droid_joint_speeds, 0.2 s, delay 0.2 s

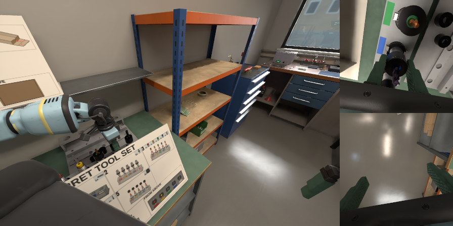R joints 91 62 -56 131 -76 112 -101, 319 -280 303, 0 1 -100, 17 99 1, 110. L joints 97 77 -94 116 -94 83 -166, 374 403 148, 0 0 -100, 42 91 0, 36. Torso joints 503. Base. Camera 115 30 604, 76 28 -58, 34 -94 0

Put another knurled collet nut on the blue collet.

[0.00, 0.00, 0.00, 0.00, 0.00, 0.00, 0.00, 0.00, 0.00, 0.00, 0.00, 0.00, 0.00, 0.00, -0.04, 0.58, 0.000, 0.000, 0.000, 0.00]
